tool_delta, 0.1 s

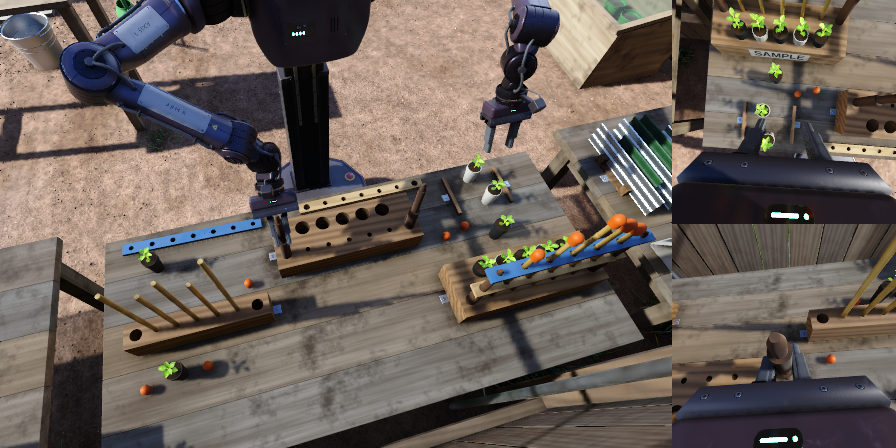R -124 854 413, 18 71 -68, -97 0 -26, 18. L 429 768 648, 9 94 -33, -97 0 -26, 52. Base. Camera 1780, 1 88 47, 100 -1 0

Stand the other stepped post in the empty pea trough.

R500501500500500500516 L500500500 B500500500
